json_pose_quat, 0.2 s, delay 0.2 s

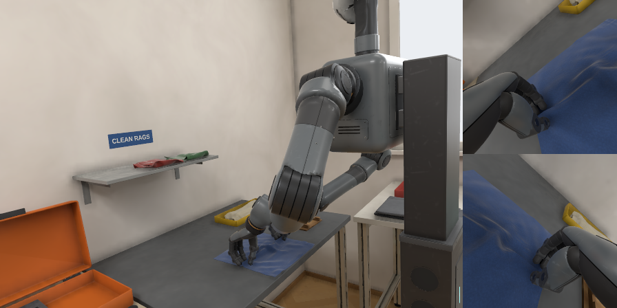R 394 -13 16, -1 0 -100, 100 8 -1, 12, tips 16 32 123, 25 61 124, 6 61 124, -14 58 121. L 377 206 16, 0 -1 -100, -100 -8 0, 12, tips 17 -32 123, 25 -61 124, 6 -59 124, -13 -57 121. Base. Camera -295 928 502, 69 -71 -13, -72 -69 -8
{"right": {"position": [0.394, -0.013, 0.016], "rotation": [0.000, -0.677, -0.736, 0.004], "gripper": 0.012, "thumb": [0.016, 0.032, 0.123], "index": [0.025, 0.061, 0.124], "middle": [0.006, 0.061, 0.124], "ring": [-0.014, 0.058, 0.121]}, "left": {"position": [0.377, 0.206, 0.016], "rotation": [0.005, 0.734, -0.679, 0.002], "gripper": 0.012, "thumb": [0.017, -0.032, 0.123], "index": [0.025, -0.061, 0.124], "middle": [0.006, -0.059, 0.124], "ring": [-0.013, -0.057, 0.121]}, "base": [0.000, 0.000, 0.000]}

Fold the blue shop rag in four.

{"right": {"position": [0.393, -0.014, 0.012], "rotation": [0.000, -0.677, -0.736, 0.006], "gripper": 0.000, "thumb": [0.016, 0.039, 0.124], "index": [0.025, 0.054, 0.125], "middle": [0.006, 0.054, 0.124], "ring": [-0.013, 0.048, 0.121]}, "left": {"position": [0.375, 0.208, 0.011], "rotation": [0.007, 0.734, -0.679, -0.002], "gripper": 0.000, "thumb": [0.017, -0.038, 0.124], "index": [0.025, -0.055, 0.124], "middle": [0.006, -0.053, 0.124], "ring": [-0.013, -0.048, 0.121]}}
